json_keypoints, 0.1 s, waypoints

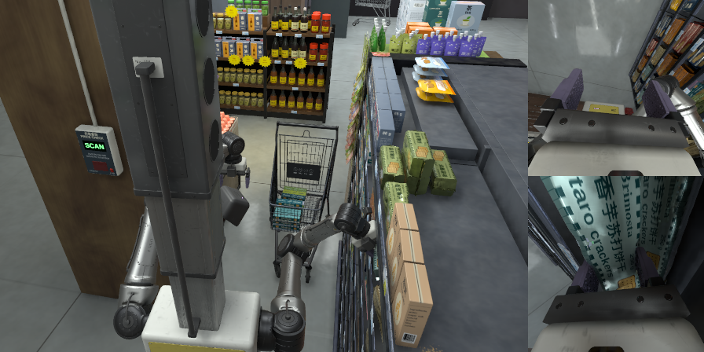R 300 -534 1303, -6 -74 -67, -6 -67 74, 57. L 557 5 1362, 0 0 -100, 0 -100 0, 94. Base. Camera -643 -241 2203, 83 9 -55, 10 -99 -1
{"right": {"points": [307.5, -445.7, 1383.5, 302.5, -508.5, 1274.3, 297.9, -560.3, 1331.7]}, "left": {"points": [556.9, 4.8, 1481.5, 557.0, -52.3, 1361.5, 556.9, 61.7, 1361.5]}, "base": [0.0, 0.0, 0.000]}

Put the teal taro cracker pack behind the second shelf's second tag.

{"right": {"points": [308.2, -444.9, 1383.3, 303.0, -507.8, 1273.7, 297.7, -560.8, 1333.7]}, "left": {"points": [556.9, 4.6, 1481.6, 557.0, -52.4, 1361.6, 557.0, 61.6, 1361.6]}, "base": [0.3, 0.0, 0.000]}
